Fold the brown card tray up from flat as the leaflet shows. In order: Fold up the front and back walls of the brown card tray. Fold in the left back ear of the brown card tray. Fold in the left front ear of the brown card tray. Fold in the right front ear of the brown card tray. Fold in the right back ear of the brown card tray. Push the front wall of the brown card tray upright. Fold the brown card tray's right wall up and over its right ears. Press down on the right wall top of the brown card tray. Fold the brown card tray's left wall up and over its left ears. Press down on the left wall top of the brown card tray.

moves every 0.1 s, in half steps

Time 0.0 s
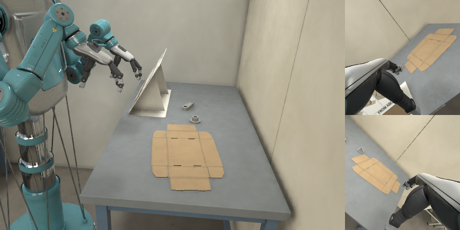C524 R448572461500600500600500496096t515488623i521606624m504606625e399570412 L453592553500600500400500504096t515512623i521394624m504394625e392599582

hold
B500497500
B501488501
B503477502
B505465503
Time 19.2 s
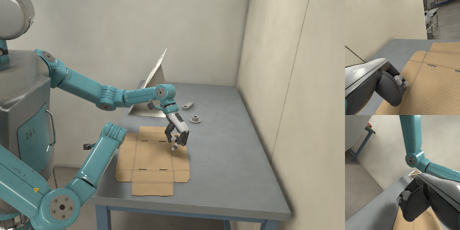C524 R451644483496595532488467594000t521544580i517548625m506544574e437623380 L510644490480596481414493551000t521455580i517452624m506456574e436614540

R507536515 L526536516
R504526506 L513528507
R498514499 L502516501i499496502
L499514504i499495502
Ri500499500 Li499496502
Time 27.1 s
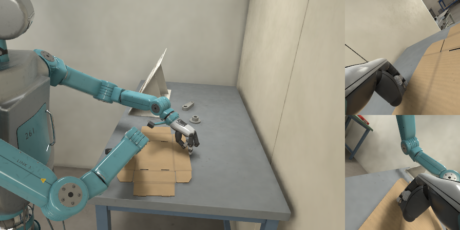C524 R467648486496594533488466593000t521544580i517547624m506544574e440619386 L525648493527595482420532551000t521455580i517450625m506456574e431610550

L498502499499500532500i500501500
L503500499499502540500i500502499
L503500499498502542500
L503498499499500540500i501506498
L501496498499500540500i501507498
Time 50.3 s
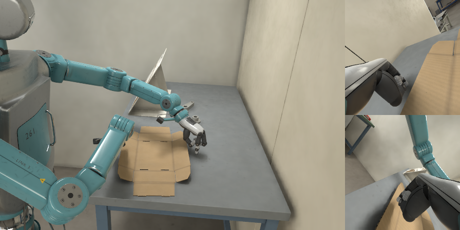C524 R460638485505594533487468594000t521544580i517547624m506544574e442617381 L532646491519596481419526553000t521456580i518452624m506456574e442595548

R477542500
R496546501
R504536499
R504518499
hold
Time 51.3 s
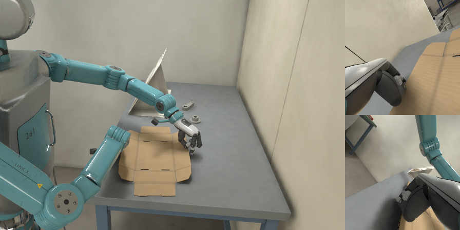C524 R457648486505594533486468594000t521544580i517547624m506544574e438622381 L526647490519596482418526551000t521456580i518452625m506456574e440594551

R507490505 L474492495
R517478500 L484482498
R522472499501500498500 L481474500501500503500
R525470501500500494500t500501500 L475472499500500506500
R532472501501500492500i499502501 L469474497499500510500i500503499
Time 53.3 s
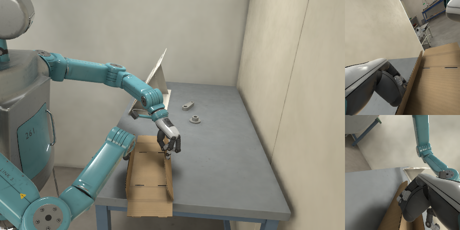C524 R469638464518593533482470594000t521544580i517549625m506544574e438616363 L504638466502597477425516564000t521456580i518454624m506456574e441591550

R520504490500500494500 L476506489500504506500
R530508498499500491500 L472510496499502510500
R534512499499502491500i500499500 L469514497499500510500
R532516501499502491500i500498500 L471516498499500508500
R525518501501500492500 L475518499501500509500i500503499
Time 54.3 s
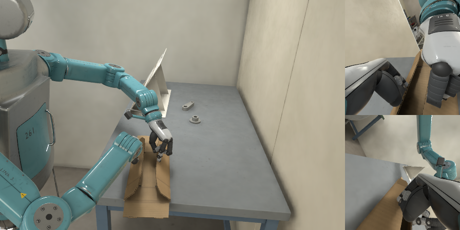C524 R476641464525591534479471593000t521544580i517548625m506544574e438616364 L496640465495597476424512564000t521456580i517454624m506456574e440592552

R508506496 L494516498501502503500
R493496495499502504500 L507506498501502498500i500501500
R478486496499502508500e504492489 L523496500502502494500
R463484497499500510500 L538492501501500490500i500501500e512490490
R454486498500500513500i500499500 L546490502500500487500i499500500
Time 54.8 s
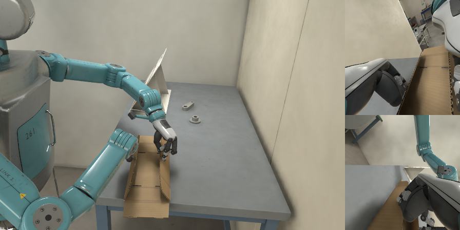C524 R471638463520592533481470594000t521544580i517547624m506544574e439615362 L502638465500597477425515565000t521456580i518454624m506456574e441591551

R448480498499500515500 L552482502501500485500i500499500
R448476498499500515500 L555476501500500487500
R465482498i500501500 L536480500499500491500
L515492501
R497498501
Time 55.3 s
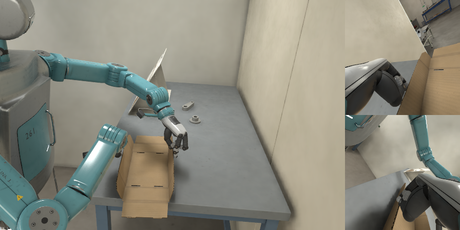C524 R462635463513594533483469594000t521544580i517547624m506544574e438615360 L511634465507597477427521565000t521456580i518455624m506456574e444590548

hold
hold
R511482498501514504500 L500482519501502503500
R523464495502526507500 L503464539503502503500
R532470494502532507500i499503501 L505468551503502503500
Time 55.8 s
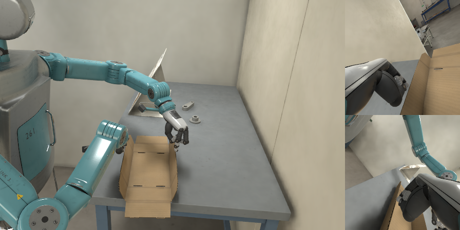C524 R465630462514594532495468595000t521544580i517548624m506544574e438614360 L511630471505597478427519566000t521456580i518455624m506456574e443587550

R532488492501532509500i500500501 L505488553502504505500
R535498491501532509500 L506498555502504505500
R537502492500532506500 L505500557502502505500
R539502493500532506500 L506500561502502505500
R541502491501532509500 L505502563502504505500
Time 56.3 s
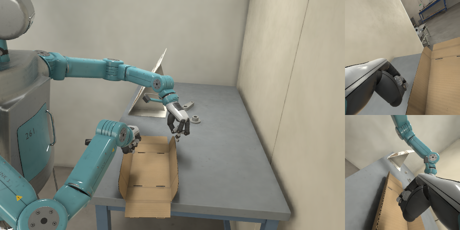C524 R474629460516595528525469592000t521544580i518546624m506544574e438615361 L512629486501598480428514568000t521456580i518455624m506456574e439586555

R543504492501532509500 L506502566502504505500
R543506492502532507500 L508502567502502505500e488492515
R546506491500532506500 L507502570502502505500
R544506490500530506500 L506500568
R530504494501520504500 L503502546501502503500
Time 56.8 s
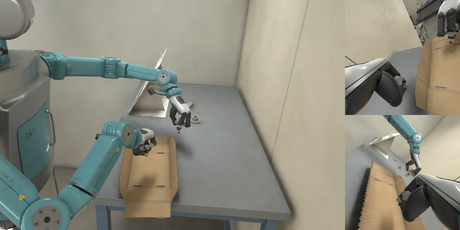C524 R486631457516596524551471581000t521544580i518546624m506544574e438617364 L514630503497598481429511570000t521456580i518455624m506456574e435585560

hold
hold
hold
hold
hold
R506536506 L506514506
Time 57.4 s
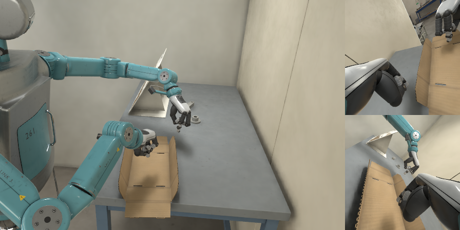C524 R487631457516596524553471580000t521544580i518546624m506544574e438617364 L514630504496598482430510570000t521456580i518455624m506456574e435585560

R511568510500498500500 L510528512500498500500
R509578510 L509540510
R503564503 L501544504
R500550500 L481550500
R501536498 L460552499
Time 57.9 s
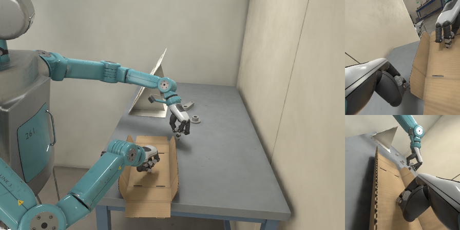C524 R488648459516595525552470580000t521544580i518546624m506544574e434622366 L513641505496598482429510570000t521456580i518455624m506456574e434590559

R500520500 L447536500494502498500
L442518501488504498500e452506538
L446510498482506496500e453504536
L450506491479506493500i499498501
Ri499503501 L452496479480506484500
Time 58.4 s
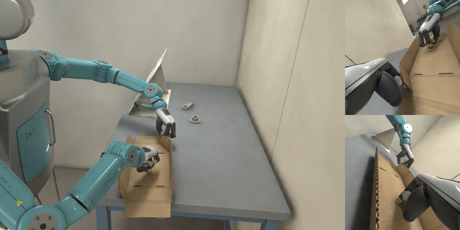C524 R488648459517595526552469580000t521544580i518545624m506544574e433623366 L499644504501595470432523570000t521456580i517454624m506456574e423592568

L453488464481508476500i499497501
Ri499504501 L463486449487510472500i499497501
Ri499504501 L477488439494510468500
L500492434503510467500
L519498435511510470500i500499500
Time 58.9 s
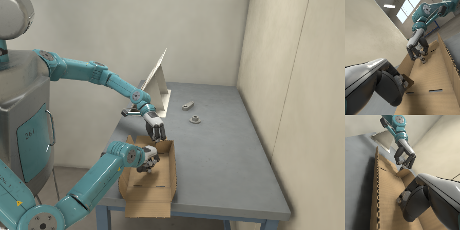C524 R488648459517595526552469580000t521543580i518545624m506544574e433623366 L494641489523590464448543574000t521455580i517451625m506456574e417595570

Rt500501500i499505502 L535498444517508476500
L543498458519506483500i500499500
L541498474516502491500
Ri499506502 L533500486510500495500i500499500
L518500496
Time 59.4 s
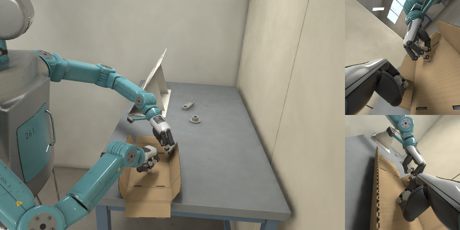C524 R488648459517595526552469580000t521544580i517546624m506544574e433623366 L503641481532591474455538581000t521455580i517452624m506456574e427596563

Ri499507502 L502502501
L479500512492500504500i499498501e483492517
L458498523485500507500i500500501
L454494541480496514500i500500501
Ri498507502 L456488552480494520500i500503499
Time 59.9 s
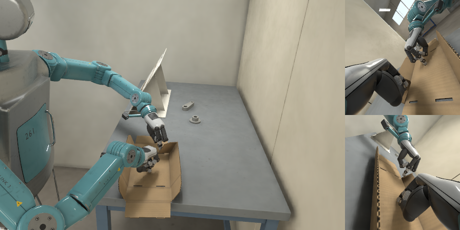C524 R488648459517595526552469580000t521544580i517547624m506544574e433623366 L495640487526590466451543576000t521455580i517451625m506456574e421595568

L460468558493500513500i500501500
Ri498508502 L463450555509508499500
L459458543513512492500
L453476532513510492500
Ri498509502 L442492526513510494500
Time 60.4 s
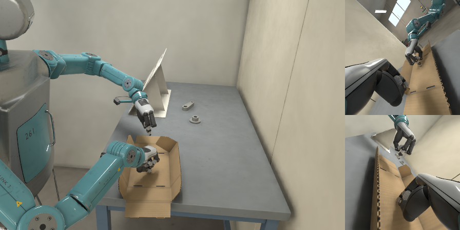C524 R488648459517595526552469580000t521544580i517547624m506544574e433623366 L483631499526592470456538581000t521455580i517452625m506456574e408587577

L435496521511510493500
L427500519510508495500
Ri498510502 L420500516510508495500
L411500513510508495500
L410506508510508495500
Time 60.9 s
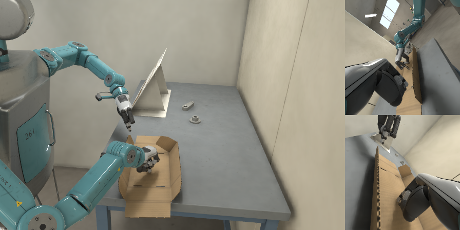C524 R488648459517595526552470580000t521544580i517547624m506544574e433623366 L462630503530593477465533588000t521455580i517452625m506456574e392577582

Ri498511503 L443532505
L484556503
Ri498510502 L523566502
L544560503
L558538504496504501500
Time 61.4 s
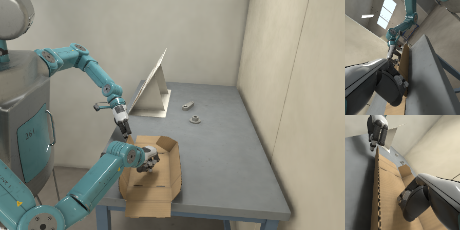C524 R488648459517595526552469580000t521544580i517551625m506544574e433623366 L462644504529593478466532589000t521455580i517452625m506456574e392579582

L564518506491508501500
L561504503486510503500
Ri499505501 L554506496484510509500i500499500e544532484
L555502483483512513500
Ri499504500 L554494468483514517500i499496501
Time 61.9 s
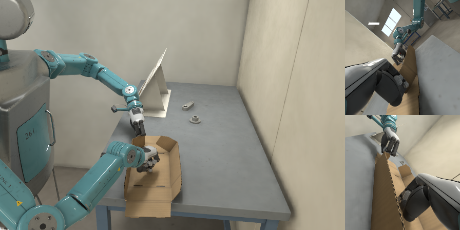C524 R488648459517595526552469580000t521544580i517550625m506544574e433623366 L475644502522591464472541587000t521455580i518455623m506456574e404589578

L545488452487516523500i499496502
Ri499504500 L532486441494518528500i499495502
Ri499504500 L511492434503518529500
Ri499504500 L489496435508516526500i500499500
L471498443513512522500i500501500
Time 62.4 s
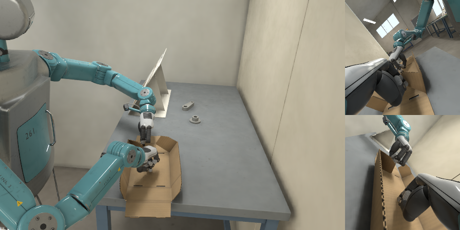C524 R488648459517595526552469580000t521544580i517550625m506544574e433623366 L478641485492592461477536590000t521455580i517451625m506456574e422595568

L461500454515510516500i500501500e528482487
L466500471514506509500i499498501
L474500484511502506500i500501500
Ri499505501
L500500500500500500500
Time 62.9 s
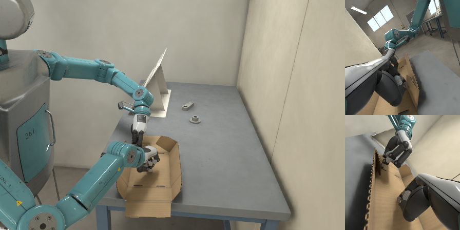C524 R488648459517595526552469580000t521544580i517550625m506544574e433623366 L471641480485594470478526594000t521455580i517452624m506456574e426591566

L523498513492500497500
L544498526486496493500
L547496542484490486500
L538492554484486479500
Ri499505501 L524492540490490486500
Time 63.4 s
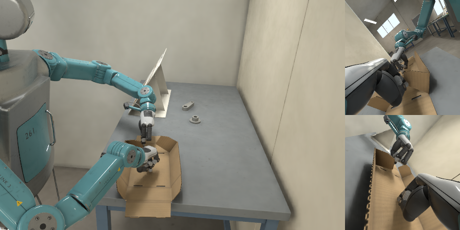C524 R488648459517595526552469580000t521544580i517550625m506544574e433623366 L481639489498591459475539588000t521456580i517453624m506456574e421594568

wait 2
Ri499506501
Ri499506501 L500502500
Ri499506501
Ri499506501
Ri499506501 L503502499
Ri499506501
Ri499506501
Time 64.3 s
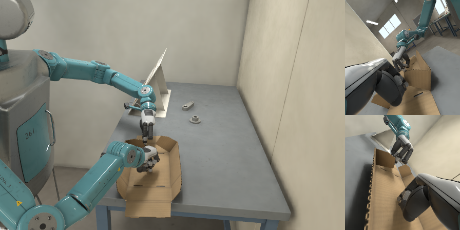C524 R488648459517595526552469580000t521544580i517550625m506544574e433623366 L481639489499591458475540588000t521456580i517453624m506456574e420594569

Ri499506501
Ri499506501
Ri499506501
R497492497497500501500i499506501 L501484496500496500500
R494452492496498499500i499506501 L503454491503488499500
R491416488497496497500 L505442485505480498500
R483410481498494495500i500499500 L504460482507478498500e498462512
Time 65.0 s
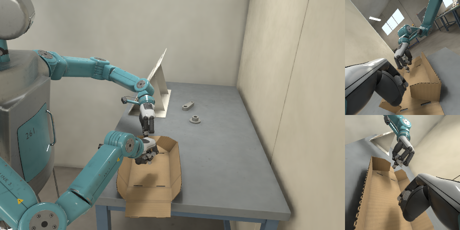C524 R486637457518595524550470581000t521544580i517551626m506544574e435620364 L482631487504592461467538586000t521456580i517453624m506456574e419590571

R478434477498494495500i501497499 L505482480506476500500
R477462475498494495500 L507494479507476498500
R473484469498492495500i500498499 L506500477507476498500
R467494463498490493500i500499500 L504500476505478498500
R461500454496490492500i500498500 L505500474505478498500
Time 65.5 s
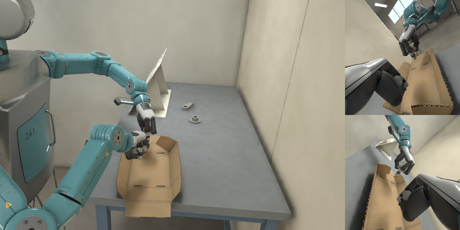C524 R479629449522595524542469585000t521544580i517548625m506544574e434616355 L484630482512594468450534580000t521456580i517453624m506456574e421584571

R455502448496488492500i500499500 L508502473507476498500
R448502439496488492500 L508504473507476498500
R441502432496490492500i500501500 L508504471507476498500
R436502428497490490500 L510504472507476498500
R432502423497488490500 L511506470505476498500
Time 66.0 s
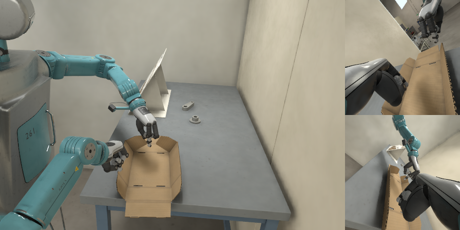C524 R464629432528593523531469590000t521544580i518546624m506544574e421612337 L487631475519596477434530569000t521456580i517453624m506456574e427586567

R444502436498490495500 L509506476504480499500
R471500468i500502501 L505502487503490499500
R494500494
R502500501500500500500
hold
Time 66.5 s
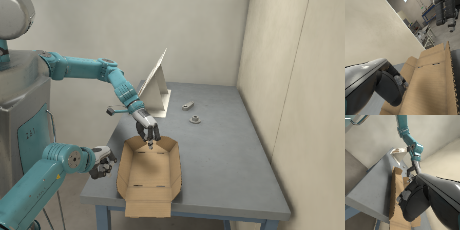C524 R459629425529593523527469591000t521544580i518548625m506544574e412606327 L488631472521596480430529565000t521456580i517453624m506456574e430589564

hold
hold
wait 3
L501500503
hold
L500500500
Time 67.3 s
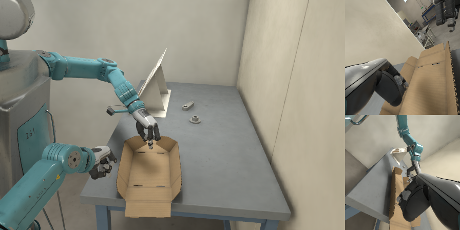C524 R459629425529593523527469591000t521544580i518548625m506544574e412606327 L488631473521596480430529565000t521456580i517453624m506456574e429589564

hold
R500504500 L500506500
R496514501 L500534500
R494528500 L501566498
R496538499 L501574498e496532492
R503546499 L500566500
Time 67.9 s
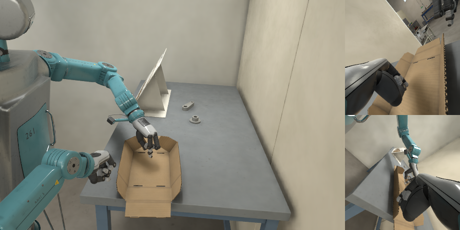C524 R458634425529593523527469591000t521544580i518548625m506544574e410608327 L488642472521596480430529565000t521456580i517453624m506456574e429594563

R523552500 L500550500
R546552502 L500536500
R561536501504496501500 L500518500
R568518501510494501500 L499518502
R564504504515492505500 Li500498501
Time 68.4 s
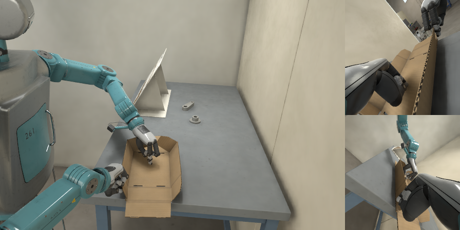C524 R469644426528592527525465590000t521544580i518547624m506544573e413611330 L488648472522595479431530565000t521456580i517454624m506456574e428598562

R557506508516490510500i499501500 Li500497501
R555502520516488514500i499503501
R551494535517486519500i499503501m500499501e553508547 Li499497501
R541488553510484525500 Li499497501
R526486563505482527500i499503501
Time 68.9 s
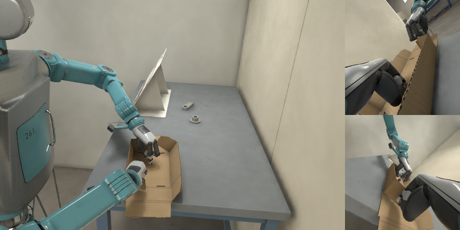C524 R482642433510590542521457588000t521544580i517547624m506543575e425611340 L488648472522595479431531565000t521456580i517454624m506456574e428597562

R504490567496482528500 Li499496501
R485494565489484526500i499503501
R470498555484486520500 Li499495502
R459500543484490515500
R463500527487494508500
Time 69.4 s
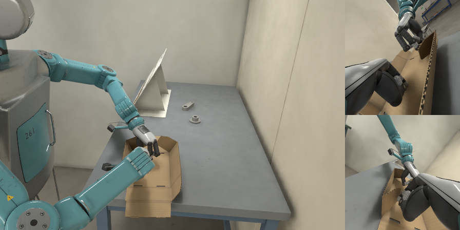C524 R476641448486593533516469594000t521544580i517549625m506543575e438610354 L488648472522595479431531565000t521456580i517453624m506456574e428597562

R474500514490496505500
R487500506i499500500 Li499497501
Ri500499500
hold
Ri500499500 Li499496501
Ri500499500 Li499495502
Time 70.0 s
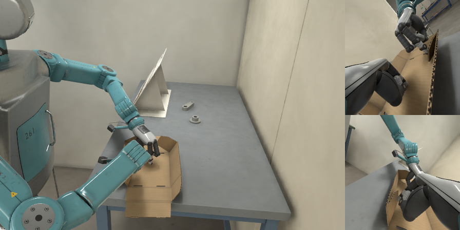C524 R472641450483594529515474595000t521544580i517549625m506543575e439609355 L488648472522595479431531565000t521455580i517453624m506456574e428597562

Ri500498499 Li499496501
hold
Ri500498499 Li499494502
R505500498i499501501
R525498490508502496500i499502501
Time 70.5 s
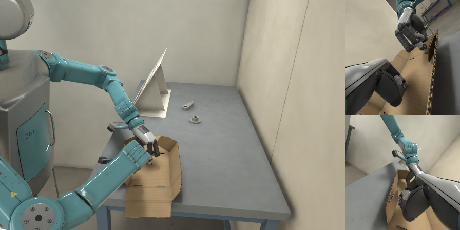C524 R472641450483594529515474595000t521544580i517548624m506543575e439609355 L488648472522595479431531565000t521456580i517453624m506456574e428597562

R546496478513504492500i499500500 Li499493502
R550494461517510487500i500499499
R544488448517516483500i500499500e469502455
R533476448505520491500
R526464458495524502500
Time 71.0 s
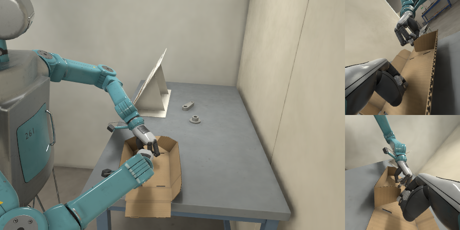C524 R483638440496592540522461590000t521544580i517548624m506543575e434609347 L488648472522595479431530565000t521456580i517453624m506456574e428597562

R527462467489526507500 Li499493502
R532470471487524508500
R538480476487524508500 Li499492502
R546492478487524508500
R555498482487522508500 Li498492502
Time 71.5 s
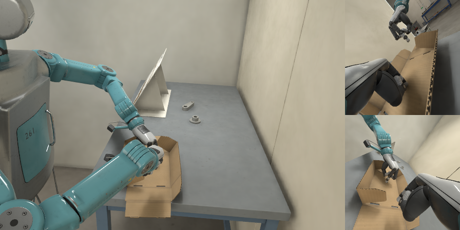C524 R492631432498595530544473586000t521544580i517548624m506543575e436601344 L488648472522595479431530565000t521456580i517453624m506456574e428597562

R564498482488522509500 Li498491503
R574498484488522509500
R584500485487522506500
R595500489487522506500 Li499494502
R594506491489520507500e540470559 Li498492502
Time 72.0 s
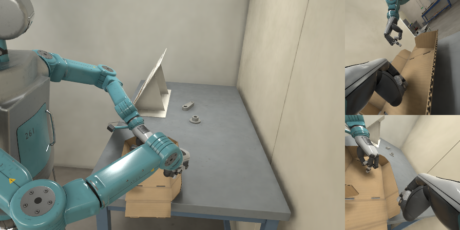C524 R511630428496598521561486578000t521544580i517548624m506543575e445596354 L488648472522595479431530565000t521455580i517452624m506456574e428597562

R561530494492514504500 Li499493502
R522556497 Li498492502
R482568498 Li498491502
R458560498501500498500
R444538495507498498500 Li498490503
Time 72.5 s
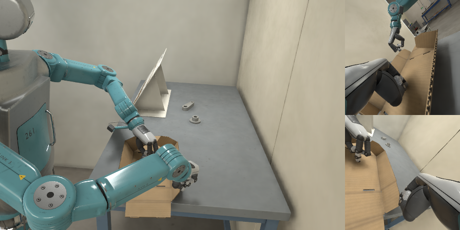C524 R516641427495598517566490574000t521544580i517548624m506543575e445599357 L488648472522595479431530565000t521456580i517453624m506456574e428597562

R438520495513496498500
R443508499518496498500
R449502507520494492500
R451496519522492487500
R453490532520490480500i500498499
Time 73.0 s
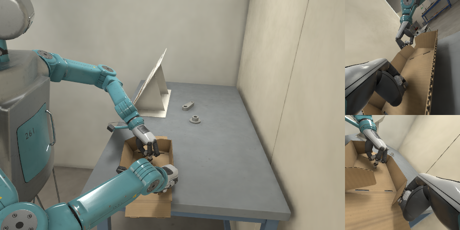C524 R500644429501595532562474574000t521544580i517549625m506543575e434606345 L487648472522595479431530565000t521456580i517452625m506456574e428597562

R462490548514490473500
R474490561510490467500i500499500e492518506
R495492568501490468500i500501501
R514498567492490469500
R533500556483492475500i500499500
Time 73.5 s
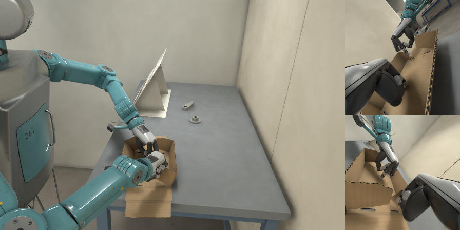C524 R496641444523590537545457578000t521544580i518547624m506543575e434611349 L487648472522595479431530565000t521456580i517452625m506456574e428597562

R541502545481496483500i500501500
R539500529485498488500
R528500516489500494500
R517500506i499503501
R504502499i499504501
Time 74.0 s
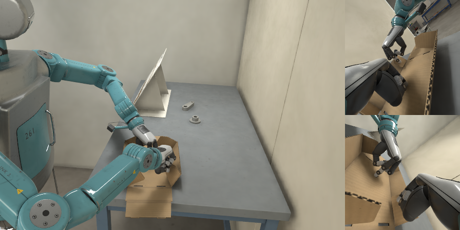C524 R504641451531591527539462584000t521544580i518547624m506543575e440609358 L487648472522595479431530565000t521456580i517452625m506456574e428597562

R481500487508500503500i499504501
R461498473516500508500i499504501
R456494457519504517500i500499500
R464492447519506524500 Li499492502
R479494463513504517500
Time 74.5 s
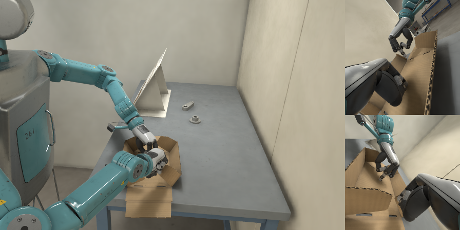C524 R495639443522590537546457578000t521544580i517549625m506543575e433611348 L487648472522595479431530565000t521456580i517452625m506456574e428597562

Ri500502501
Ri500499500
Ri500501500
R503502499i500499500
Li498492502
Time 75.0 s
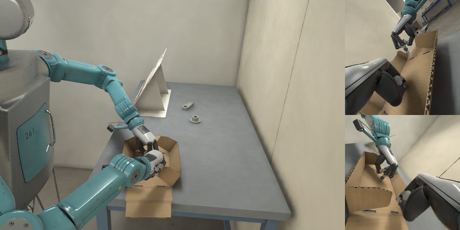C524 R494639441520590539547456577000t521544580i517547624m506543575e432610346 L488648472522595479431530565000t521456580i517452625m506456574e428597562

Ri500501500
hold
R497488503 L506494500502496505500
R486462510503500497500 L513452498504490508500
R476450515506502494500i500498500 L518416496504488508500i499496501
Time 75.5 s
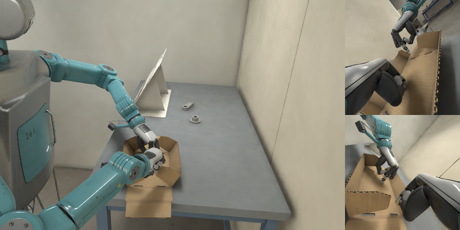C524 R493635442520589540547455576000t521544580i517548624m506543575e432610345 L489644472520596481428528563000t521455580i516447626m506456574e429596562

R466456518508500494500 L514408496506486508500i500503499
R458472517508500496500i500499500 L514430496505484510500i501505499
R450486514508500496500i500501500 L517460495506482513500
R441492515506500494500 L516484497508480513500e530480475
R435494515506500494500 L512494496507478515500
